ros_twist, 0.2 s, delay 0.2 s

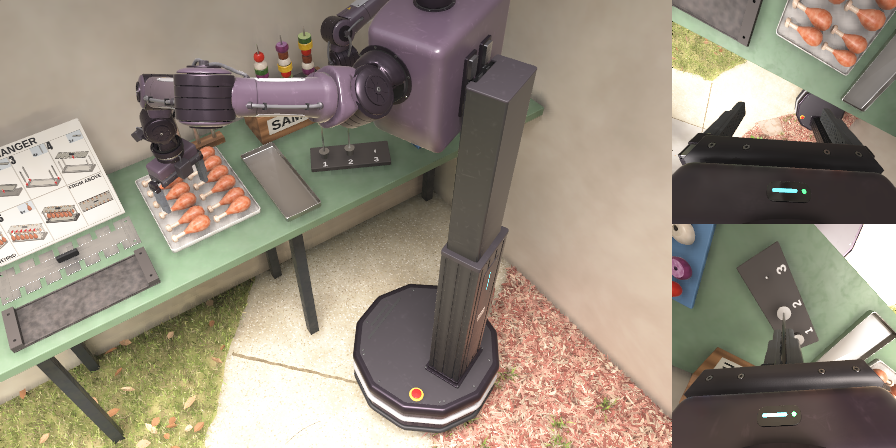R 389 -123 156, 0 0 -100, -33 94 0, 5. L 452 431 291, 0 0 -100, 0 -100 0, 110. Base. Camera -452 927 1245, 43 -49 -76, -80 -60 -7

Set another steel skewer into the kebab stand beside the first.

right_twist: {linear: {x: 0.001, y: 0.001, z: -0.004}, angular: {x: 0.00, y: 0.00, z: 0.00}}
right_gripper: {position: 0.020}
left_twist: {linear: {x: 0.000, y: 0.000, z: 0.000}, angular: {x: 0.00, y: 0.00, z: 0.00}}
left_gripper: {position: 0.110}
cmd_vel: {linear: {x: 0.000, y: 0.000}, angular: {z: 0.00}}
